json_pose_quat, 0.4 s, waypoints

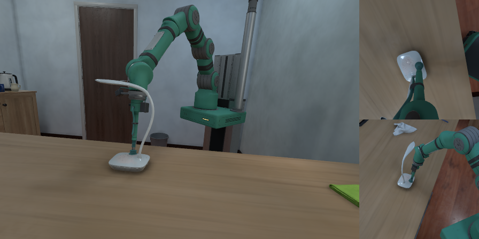R 647 156 28, 14 13 -98, -81 -55 -19, 40. Camera 911 694 304, -66 -72 -22, -75 66 7
{"arm": {"position": [0.647, 0.156, 0.028], "rotation": [0.090, -0.880, 0.465, -0.032], "gripper": 0.040}}

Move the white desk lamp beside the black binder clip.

{"arm": {"position": [0.593, 0.102, 0.118], "rotation": [0.170, -0.854, 0.449, -0.199]}}
